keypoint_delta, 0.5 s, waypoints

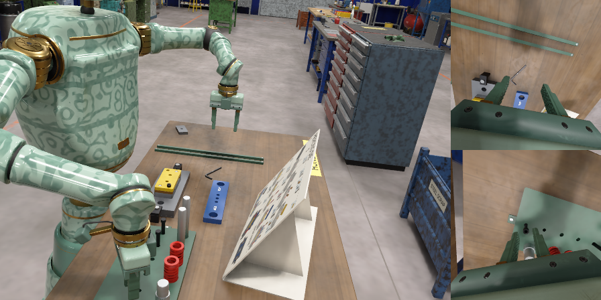R -137 587 597, -1 100 1, -41 -1 91, 28. L 40 499 1290, 0 100 -1, 100 0 -10, 66. Base. Camera 663, 4 42 91, 100 -9 0

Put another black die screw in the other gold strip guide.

R501517500500500501500500501 L501501499498500502498498502 B500500500
